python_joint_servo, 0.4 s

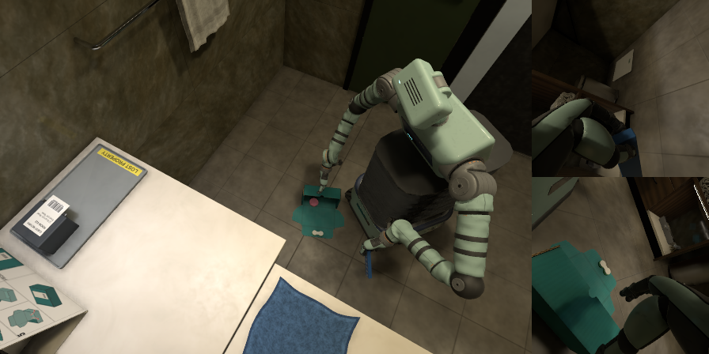R joints 22 35 -40 75 38 -24 -30, 384 -231 220, 11 -25 -96, 47 87 -17, 81, tips 13 -11 103, 18 88 105, 4 90 105. L joints 52 67 -84 128 143 86 -114, 408 232 424, 3 17 -98, -98 18 0, 9, tips 12 -27 104, 17 -49 105, 3 -50 105. Torso joints 18. Base. Camera 920 442 1757, -15 -47 -87, -94 35 -2
right.servo_j([0.383, 0.605, -0.693, 1.314, 0.658, -0.415, -0.524])
right.gripper.move(0.081)
right.move_thumb(0.013, -0.011, 0.103)
right.move_index(0.018, 0.088, 0.105)
right.move_middle(0.004, 0.090, 0.105)
left.servo_j([0.902, 1.177, -1.468, 2.230, 2.500, 1.496, -1.993])
left.gripper.move(0.009)
left.move_thumb(0.012, -0.027, 0.104)
left.move_index(0.017, -0.049, 0.105)
left.move_middle(0.003, -0.050, 0.105)
torso.move(0.018)
base.move(0.000, 0.000, 0.000)

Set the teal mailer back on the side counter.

right.servo_j([0.496, 0.546, -0.824, 1.058, 0.716, -0.231, -0.611])
right.move_index(0.018, 0.089, 0.104)
left.servo_j([0.903, 1.177, -1.468, 2.230, 2.499, 1.497, -1.994])
left.gripper.move(0.000)
left.move_thumb(0.014, -0.048, 0.096)
left.move_index(0.017, -0.035, 0.099)
left.move_middle(0.003, -0.043, 0.102)
